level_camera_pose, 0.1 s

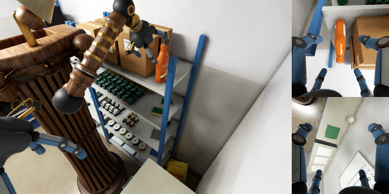R -267 392 128, 23 96 -17, 49 -27 -83, 195, tips 0 -110 179, 109 0 179, 0 109 179, -109 0 179. L 33 353 761, 41 78 47, -89 45 3, 139, tips 0 80 179, 79 0 179, 0 -79 179, -79 0 179. Camera 1265, 0 68 73, 100 0 0
R433598282523596483549473417195t500500500i500500500m500500500r500500500 L508588440541578547411545503139t500500500i500500500m500500500r500500500

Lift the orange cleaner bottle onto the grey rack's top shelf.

L508587439541578547410544503140
